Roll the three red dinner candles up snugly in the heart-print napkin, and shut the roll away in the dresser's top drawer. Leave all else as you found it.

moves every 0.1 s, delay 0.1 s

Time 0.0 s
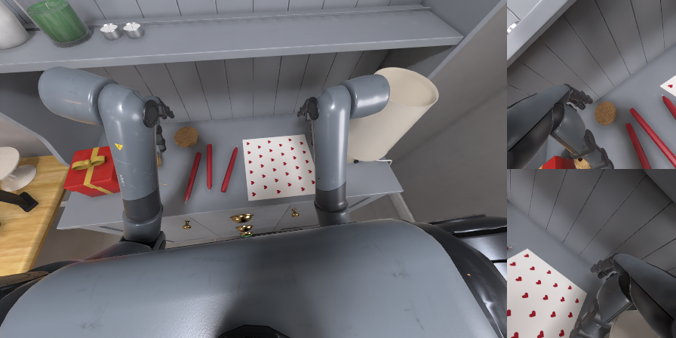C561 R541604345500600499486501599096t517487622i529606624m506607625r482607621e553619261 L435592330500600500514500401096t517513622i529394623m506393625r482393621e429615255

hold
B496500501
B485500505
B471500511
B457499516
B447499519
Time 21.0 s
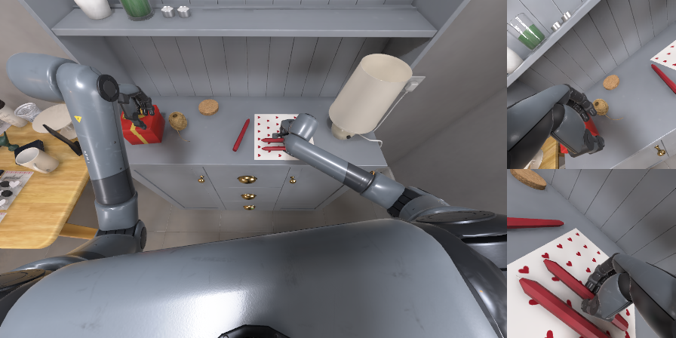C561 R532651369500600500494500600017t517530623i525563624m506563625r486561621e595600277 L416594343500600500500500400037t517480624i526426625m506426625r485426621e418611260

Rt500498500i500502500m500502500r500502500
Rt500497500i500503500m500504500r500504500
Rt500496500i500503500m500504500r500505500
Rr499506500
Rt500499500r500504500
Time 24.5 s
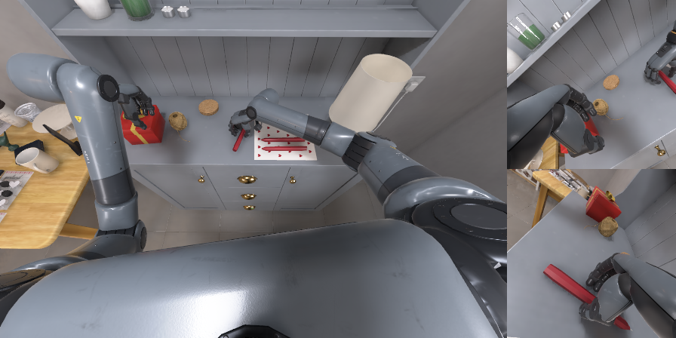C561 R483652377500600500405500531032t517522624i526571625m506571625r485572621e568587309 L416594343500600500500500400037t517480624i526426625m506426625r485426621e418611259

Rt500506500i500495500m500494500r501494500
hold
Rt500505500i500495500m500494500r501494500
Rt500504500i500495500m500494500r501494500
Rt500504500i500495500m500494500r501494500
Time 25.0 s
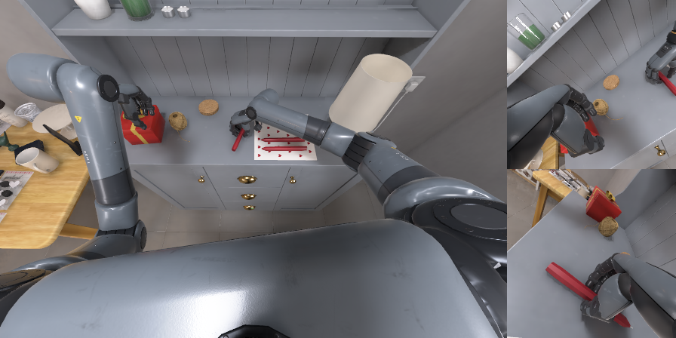C561 R483652377500600500405500531021t517528624i525566625m506565625r486565621e568587309 L416594343500600500500500400037t517480624i526426625m506426625r485426621e418611259

Rt500504500i500495500m500494500r501494499
Rt500499500i500497500m500500499r501494499
Rt500506498i500498499m500498498
Rt501512496i500496498m500497498r500499500
Rt501517495i500495498m500495498r500499500
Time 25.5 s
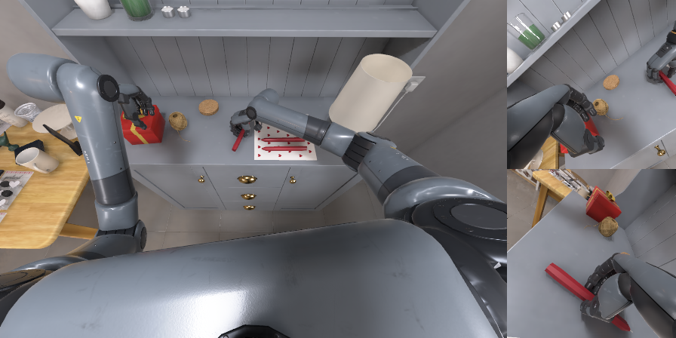C561 R483652377500600500405500531017t517528624i525562625m506561624r486558621e568587309 L416594343500600500500500400037t517480624i526426625m506426625r485426621e418611260

R500494500t501515496
R500486500t501513497i499493498
R500477500r500498499
R500472500
R500473500
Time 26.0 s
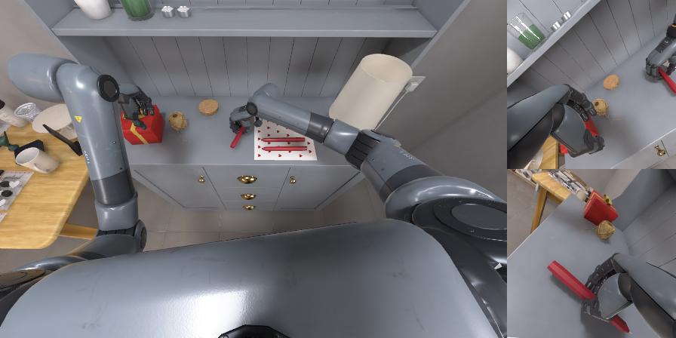C562 R483645377500600500405500531016t517530624i525563624m506561624r486559621e570586309 L416594343500600500500500400037t517480624i526426625m506426625r485426621e418611259

R500479500
R500487500
R500494499
hold
R500500500
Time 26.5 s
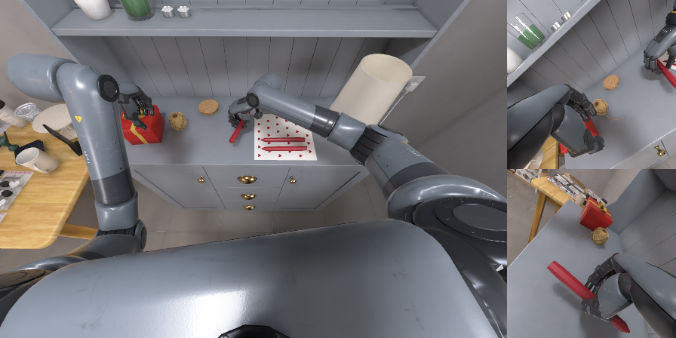C562 R483637376500600500405500531016t517530624i525562624m506561624r486559621e572583311 L416594343500600500500500400037t517480624i526426625m506426625r485426621e418611259

hold
R507500500500505500500 L504502500
R518500501500513500500 L511506500
R530501502500521500500e526504486 L517509499
R537501502500526501500 L520510499499500500500
R539502502500528500500 L523512499
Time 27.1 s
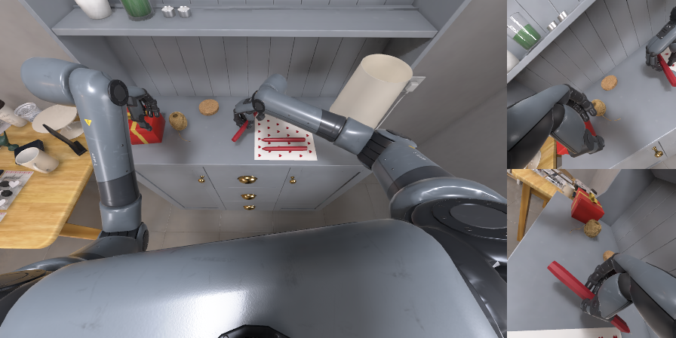C562 R490637377500600500412500547016t517530624i525562624m506561624r486559621e578584307 L420597343500600500501500400037t517480624i526426625m506426625r485426621e420612258

R538502503500528500500 L525514499499500500500
R539502503500529500500 L526515500
R539502503500529500500t500513496r500499500 L527516500499500500500
R539502503500528500500 L528516499
R539502503500528500500 L529515499499500500500
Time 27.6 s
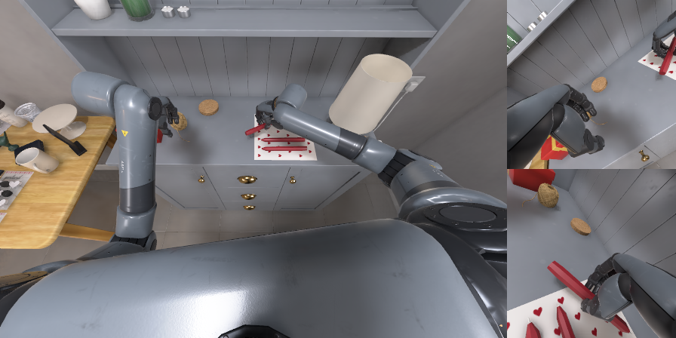C561 R511639379500600500448500585016t517530624i525562624m506561624r486559621e590589296 L434604343500600498500498400037t517480624i526426625m506426625r485426621e425615255

R537505503500527500500 L528515499e501502495
R532509502500524500500 L527516500e493500495
R523515502499518499500 L527517500499501500500e497500496
R513520501499510499500 L527516500e505501498
R505522501500504499500 L528516500499500499500
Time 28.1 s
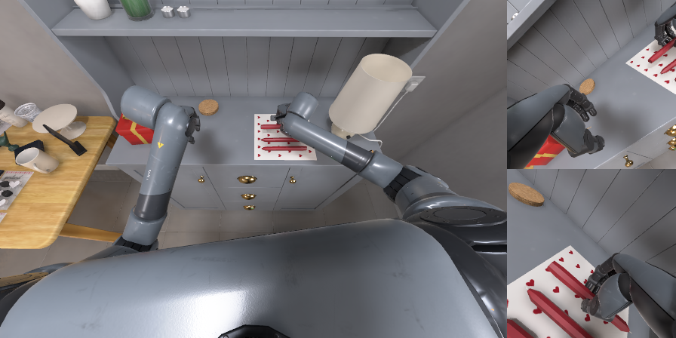C561 R529642380499600500490500600015t517530623i525562624m506561624r486559621e592594288 L449613343499600496500496400037t517480624i526426625m506426625r485426621e425616252

R502522500 L528516499
R500515500 L528515499499500500500e502500501
R500506499500500500500i500494498r500498499 L527515499e495497505
R499501500t500506498i500497499m500498499r500499500 L527515500499500500500e499499505
Rt500499500i500501500m500501500r500501500 L527516500499500499500
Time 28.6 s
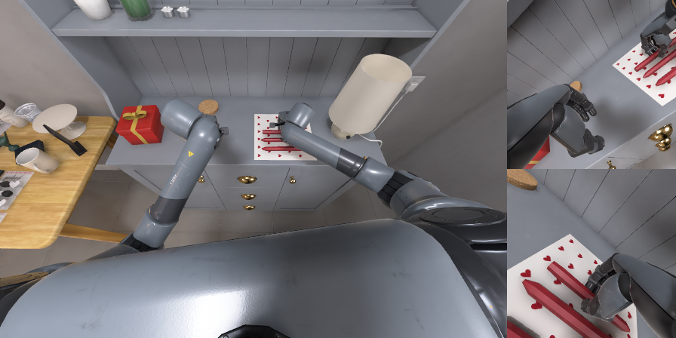C561 R531651380500600500494500600015t517530623i525562624m506561624r486559621e590597287 L464621343499600494500494400037t517480624i526426625m506426625r485426621e427616252

R500492500 L528516500499500499500
R501481499 L529515500e501498508
R506475493t500499500i500501500m500501500r500501500 L528515500499500500500e497496511
R513477484499501500500t500495500i501506500m500507500r499509500 L527515501e501496511
R523485475498502500500t500491500i501510500m500511500r499514500 L528514503e501495514
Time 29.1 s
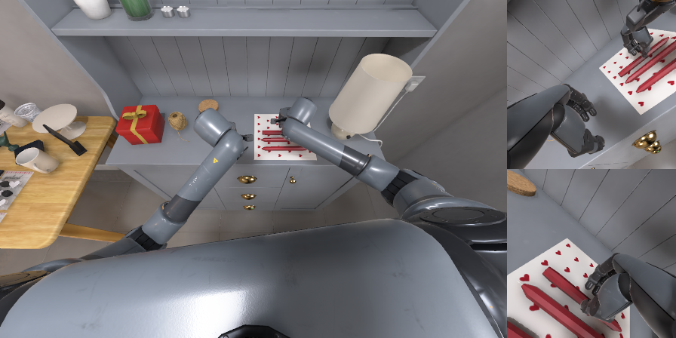C562 R531645379500600500494500600018t517528623i525564624m506562624r486560621e593595287 L479630343500600492500492400037t517480624i526426625m506426625r485426621e429615256

R531494467497502500500t500493500e530488474 L528514503e503495514
R535500463496502500500e532485468 L528514504e505494515
R535501462497502500500e530483465 L528514505e502491519
R534502462497502500500 L524513506e498489522
R534502462496502500500 L519510505499500499500e501491518
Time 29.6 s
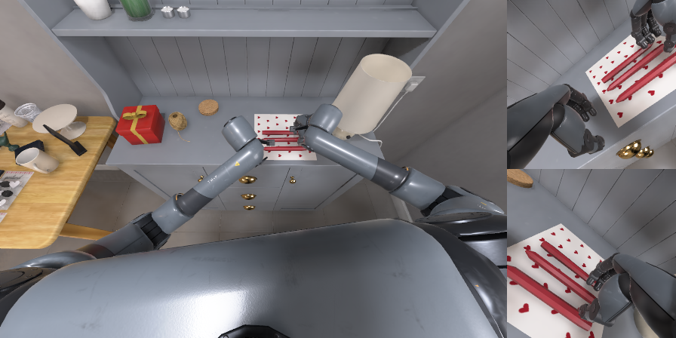C561 R547641363500600496497504600036t517520624i526573624m506573624r485574621e608589272 L494638345500600492500492400037t517480624i526426625m506426625r485426621e430612264

R529501468 L516508505e504493513
R522501476497501500500 L515507504e502493513
R513501485 L510505503e500494511
L504502502e499497505
L500500501
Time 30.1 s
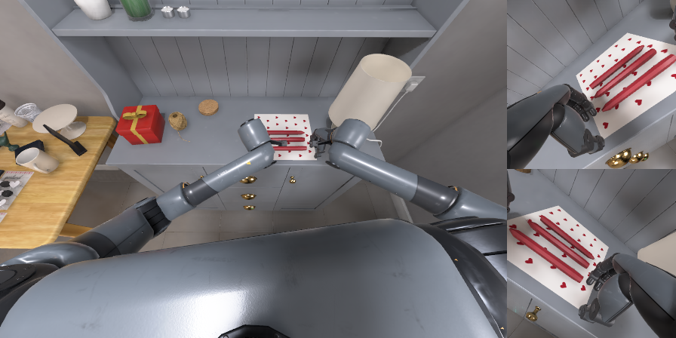C561 R561641348499600491500509600037t517520624i526574624m506573624r485574621e618579258 L502642347500600491500491400037t517480624i526426625m506426625r485426621e431608273

hold
hold
hold
hold
R501500500
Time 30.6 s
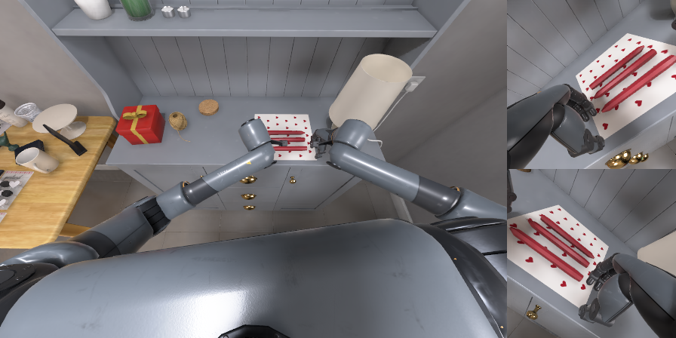C561 R561641347500600491500509600037t517520624i526574624m506573624r485574621e618578257 L503642347500600491500491400037t517480624i526426625m506426625r485426621e431608273

hold
hold
R500501499 L500501499
R501508498 L500508499
R501515497 L501516499
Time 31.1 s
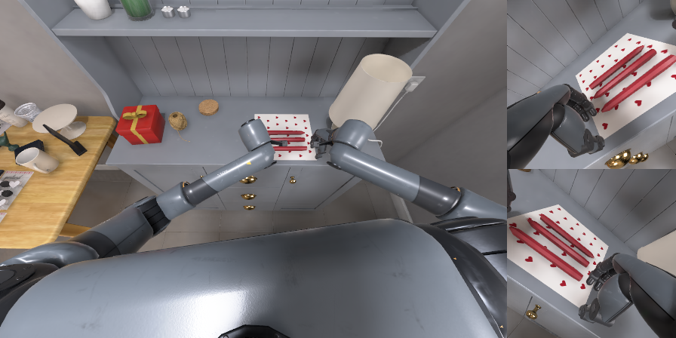C561 R561642347500600491500509600037t517520624i526574624m506573624r485574621e618578257 L503643347500600491500491400037t517480624i526426625m506426625r485426621e431608273

R500516497 L501517499
R500514498 L500513499
R500512499 L500511500
R500510500 L500510500
R500509501 L500510500
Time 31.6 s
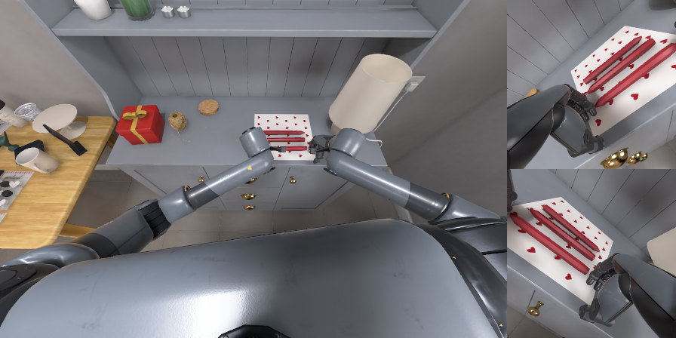C561 R562650346500600491500509600037t517520624i526574624m506573624r485574621e617582256 L503650347500600491500491400037t517480624i526426625m506426625r485426621e431609271

R500509500 L500509500
R499506500 L499507499
hold
L500507499499501501500
hold
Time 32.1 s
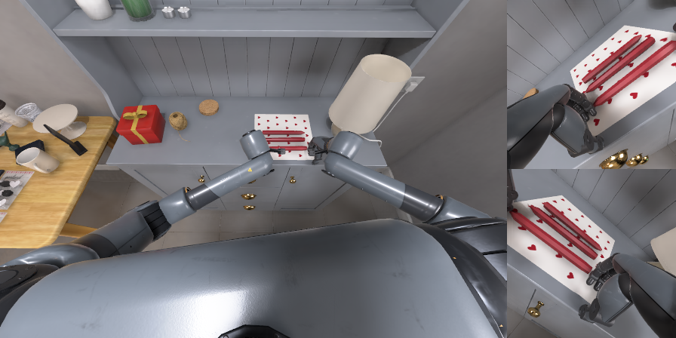C561 R561652347500600492500508600036t517520624i526573624m506573624r485574621e616584256 L503652348501600493500493400037t517480624i526427624m506427624r485426621e432609271

Ri500501501m500501501
L499506499
hold
R501503499m500502500 L499504499i500499501
R501503498 L500503498
R501503497i500502500 L500503497i500499501
R501503496499501499500 L500504496
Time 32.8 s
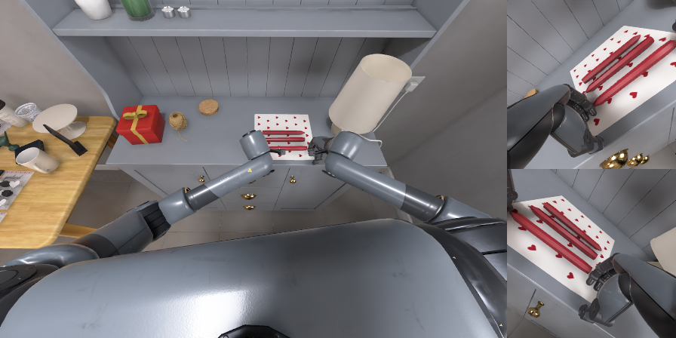C561 R561652347499600492500508600037t517520624i526573625m506574625r485574621e616584256 L503651347500600493499493400037t517480624i526426625m506426625r485426621e431609271

R501504495m500499500 L499504495
R500504494 L499504494i500501500
R500503493i500498500 L499504493
R501503492 L499504493i500502499
R501504491 L499504492i500503499
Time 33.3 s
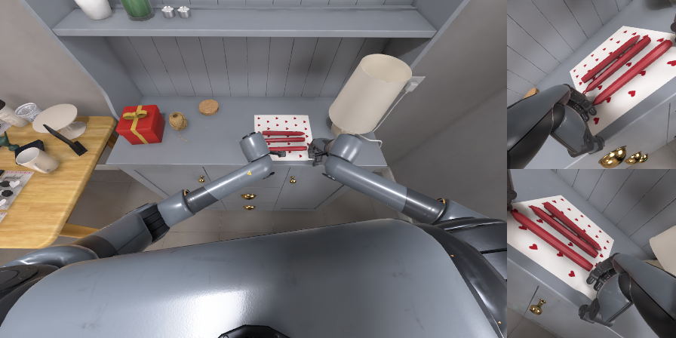C561 R561652344500600492500508600038t517520624i526576625m506574625r485574621e616583254 L503651345500600493499493400038t517480624i526425625m506426625r485426621e431610269

R501503491i500497500 L499504491
R501503491 L500504491
R501503491 L500503492
R501503492499500500500i500498500 L499503492
R501503492 L499504492
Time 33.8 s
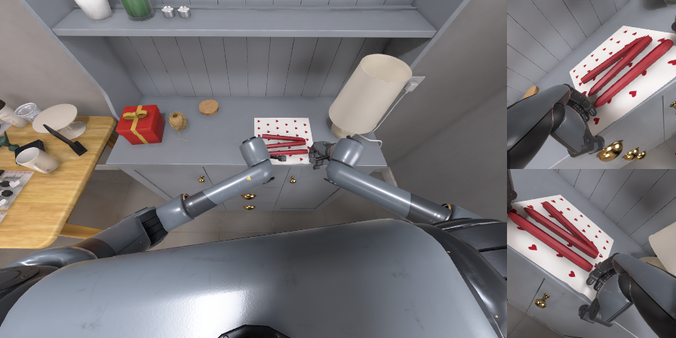C561 R561652340500600492500508600037t517520624i526573625m506574625r485574621e617582251 L503652341500600492499492400037t517480624i526427624m506426624r485426621e430611267

R500503492 L499504493
R500503493 L499503494
R501503495 L499503495e497499500
R501503496 L499504495
R501503496 Li500501501
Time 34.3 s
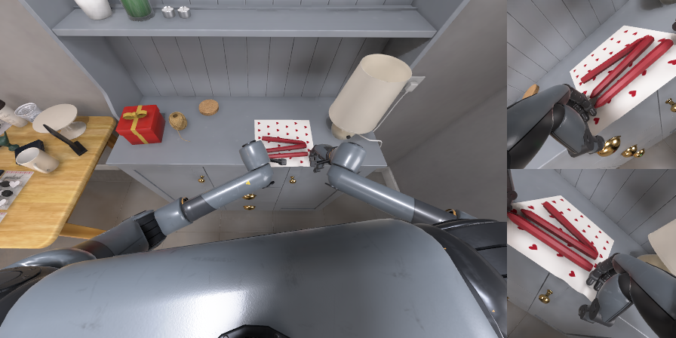C561 R561652337500600492500508600037t517520624i526573625m506574625r485574621e618581248 L503652338500600492499492400037t517480624i526427624m506426624r485426621e429612265

R501503497500500500500 L500503497500500500500
R501502497506500500500 L500502497506499500500
R500501497513500500500 L499502496512499501500
R500501496517501500500i500501500e491512469 L499503496516500501500
R500502497518501500500i500501500 L499503496518500500500
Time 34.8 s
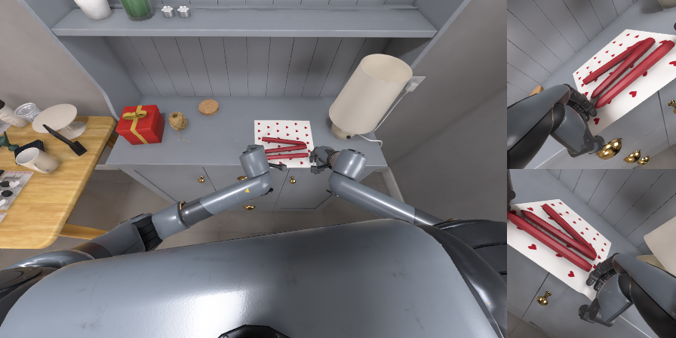C562 R562652336500600502500498600036t517520624i526572625m506573625r485574621e617583241 L503652336500600502500502400037t517480624i526427625m506426625r485426621e426612262

R500503497519500500500 L499504497519500500500i500499500
R500504498519500500500 L500505498519500500500i500499499
R501505498520501499500 L500506498518500499500
R501505498519501499500 L500506498518500499500e493499494
R500503498515500500500 L500504498514500500500
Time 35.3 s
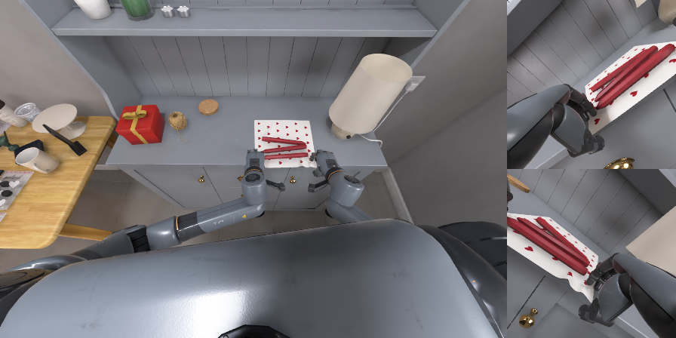C562 R562653336500593536501464593037t517520624i526573625m506573625r485574621e604594221 L503654336500594535500535406037t517480624i526427625m506426625r485426621e422614255

R500503499511500500500e460516476 L499503499510501500500
R500498502511500500500e465513483 L500503500508501500500
R500501501509500500500e466511486 L500503500508500500500
R500509498507500500500 L501503499510500499500
R500510497510500500500i500499500r500498500 L500504499513500500500t500499500r500501500
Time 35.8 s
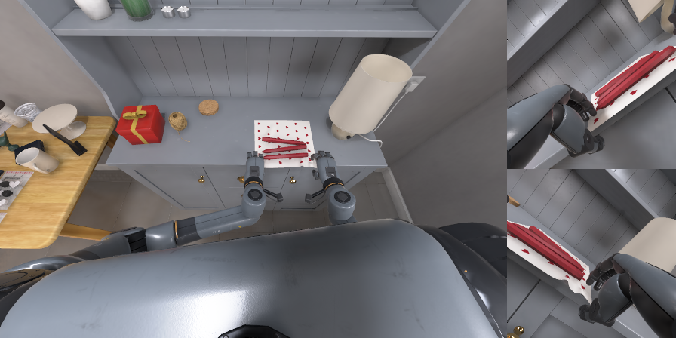C562 R561654336500583555501445583037t517520624i526573625m506573625r485574621e583603208 L503655336500585553500553415037t517480624i526427624m506426625r485426621e421613255

R500503500511499500500t500502500i500498500m500498500r500495500 L500503501510500500500t500495500i500504500m500505500r500505500
R501498503t500508499i500495499r501494500 L501500503504500500500
R500497504t500502500i500497500m500498500r500497500 L500498504501500500500t500495500i500504500m500505500r500505500
R499496503t500504500i500495500m500495500r500495500 L499497503t500495500i500504500m500505500r500505500
R498496502t500503500m500490500r501494500 L499497502t500495500i500504500m500505500r500505500
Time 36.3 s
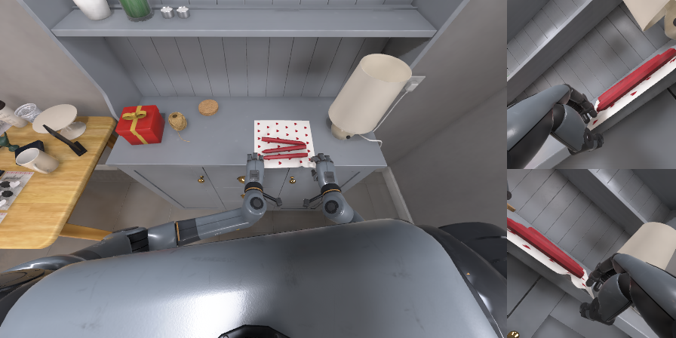C562 R562656336501577564500436577029t517525623i526569624m506572625r485569621e593599213 L503656337500577564500564423028t517476624i526430624m506431625r485431621e421614255

R500497501t500504500i500495500m500495500 L500497501t500495500i500504500m500505500r500505500
R501498500t500508500i500495500m500495500r501494499 L500497500t500495500i499508500m500505500r500505500
R500498499i500495500m500495500r501494499 L500497499t500495500i500504500m500505500r500505500
R499497498t500503500i500495500r501494500 Lt500500499i500504500m500505500r500505500
Rt500503500i500495500m500495500r500495500 L499498499i500504500m500505500r500505500
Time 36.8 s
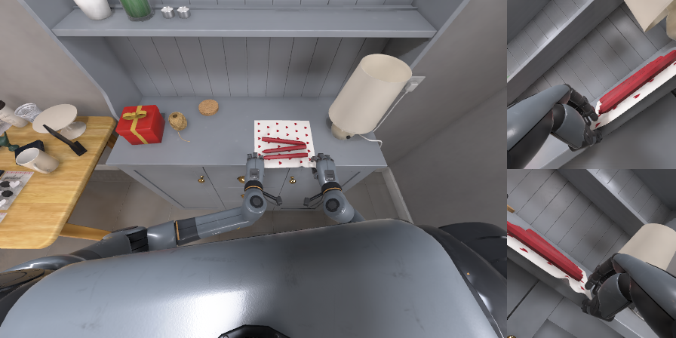C562 R561654337500577564500436577015t517531623i525563625m506563625r486560621e593599213 L503654337500577564500564423014t517469624i525439624m506439625r486439621e421613255

R500499499t500504500i500495500m500495500r500495500 L500498499m500505500r500506500
Ri500495500m500495500r500495500 Lt500501500i500505500m500505500r500506500
Rt500504500i499495500m500494500 Lt500501501i500505500m500505500r500505500
Rt500504500i499495500m500495500 Li500505500m500504500
R500497501499500500500t500504500i499494500m500495500r500497500 L499497500499500500500t500499500m500501500
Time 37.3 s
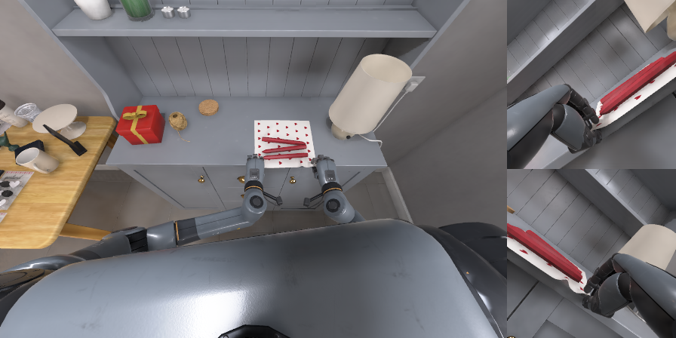C561 R562654337500577564500436577002t517536623i524555625m506555625r487553621e593599213 L503653337500577564500564423009t517470623i524444625m506446625r487447621e421613255

R501492502497500500500t500504500i499494499m500494500r500495500 L499493502497500500500t501489497i500505498m500503498r500505500
R502489505495501500500t500504499i500497499m500498499e483507492 L499490505495500500500t502477493i499511496m500507497
R501489507493500500500t501510497i499493498m500497498e481510495 L500489507493500500500t503471489i499514493m500509496
R501488509493500500500t501512496i499492497m500497498e490507501 L499490509492500500500t502478491i499511494m500506497
R500490509493500500500t501512496e506502508 L500491509492500500500t503479491i499514494m500506498
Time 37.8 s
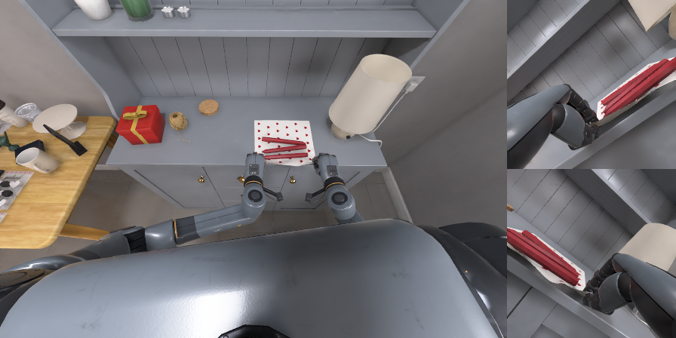C561 R562650338500581559501441581000t517539624i524552625m506550625r487548621e587601210 L503650339500581559500559419000t517461622i524449624m506452623r487452621e420613256

R499497504493500500500t502513496i499491497m500496498e511499509 L500495505494500500500t503479490i499515493m500506497
Rt502514496e506499504 L501497502t503478490i499516493
Rt502514495i499490496 Lt503477490i499516493m500507497
R499500500500500499500t502516494i499490496m500495498
R499500500t503517494i499489496 Lt503477490i499517493
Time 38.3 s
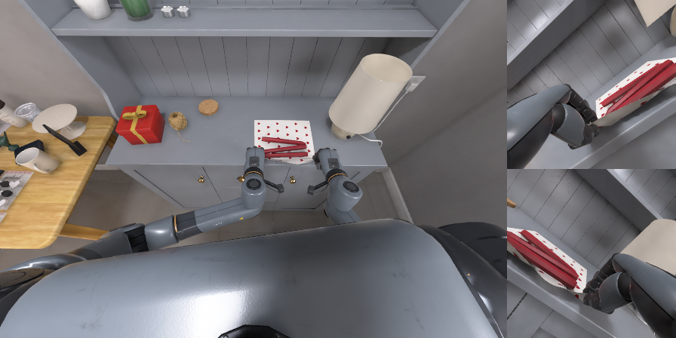C562 R562648340500586552501448586000t516539624i524551625m506549625r487547621e590601213 L503647341500586552500552414000t517460622i524449624m506453623r487453621e421613257

Ri499488495m500494497 Lt503476489m500507496
R501500500t503518493i499487495 Li499518492
Rt503519493 Lt504475489m500508496
Rt503520492i499486495m500494497
Rt503521491i499486494
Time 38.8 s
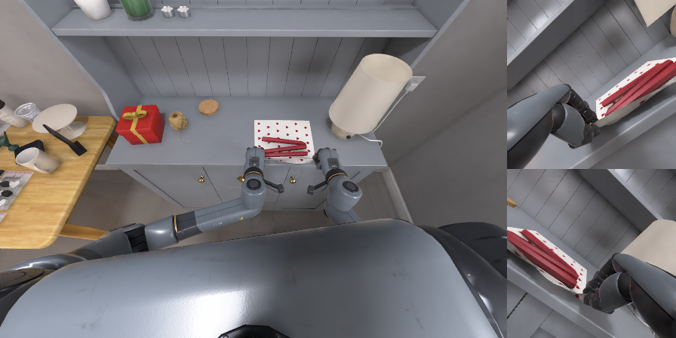C561 R562648340500586552500448586000t516540624i524551625m506549625r487547621e590601213 L503647341500586552500552414000t517460622i524449625m506454624r487453621e421613257

Rt504522491m500493497
Rt504523490i499485493m500493496 Li498519492
Rt504524490i499484493m500492496 Lt504474488
Rt504525489
Ri499483493
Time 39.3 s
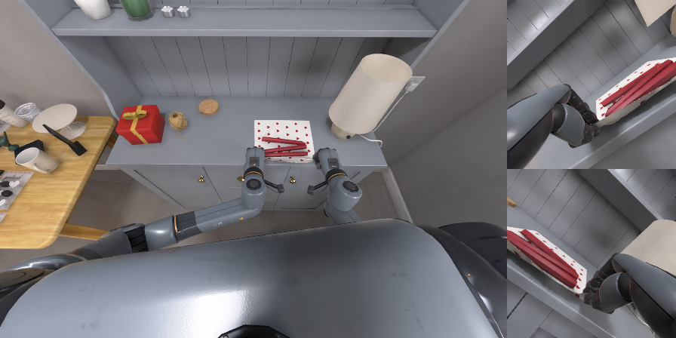C561 R562648340500586552500448586000t516541623i524551625m506549625r487547621e590601213 L503647341500586552500552414000t517461623i524450625m506454624r487453621e421613257

R500499501t505526488i499482492m500492495 L500500500499500500500
R500497505494500501500t505527488m500491495 L500498505494500500500
R499495510488500501500t505528487i499482492 L500495510488500500500
R500496513483499500500t506528486 L500495513484500500500
R500497514481499500500i498481491 L501495514482500500500
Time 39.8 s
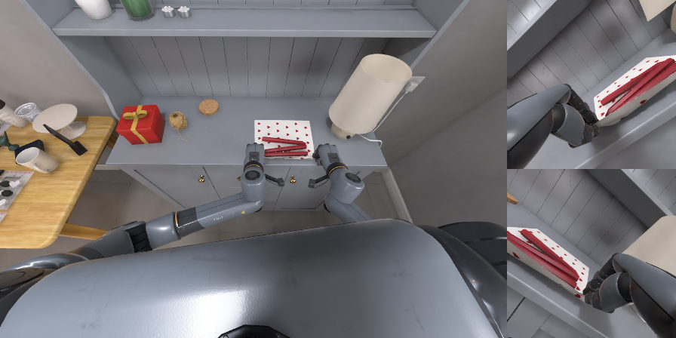C561 R562646343500591542501458591000t515542623i524550625m506549625r487547621e600598221 L503646344500591541500541409000t517461622i524450625m506454624r487453621e422613259

R499497513481500500500m500489494 L501495515482500500500
R499497513481500500500 L500495515482500500500e512492522
R499497515481500500500 L500496515482500501500
R500497516482500500500 L500497516482500501500
R501498517482500500500 L500498518482500500500e513486527
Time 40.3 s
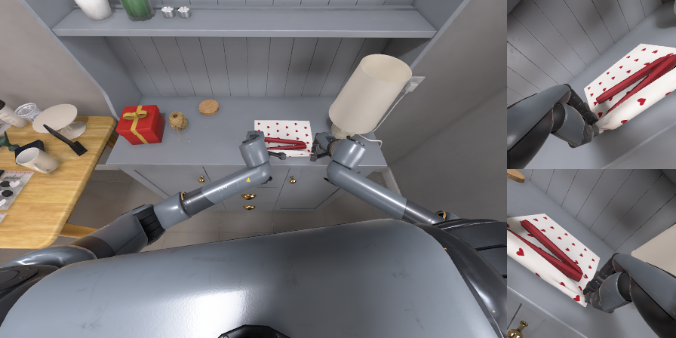C561 R562645350500600509500491600000t516543623i524550625m506549625r487547621e615587247 L503645350500600509500509400000t517460622i524450625m506454624r487453621e428610268

R500499518481500500500 L501498518482500500500e509480533
R499499519482500500500 L501498518482500500500e509476535
R499499518483499499500 L500499519483500500500e510474532
R500499518485499498500 L500499518485500500500e513477526
R499501516488499497500 L501500516488500500500t504474488
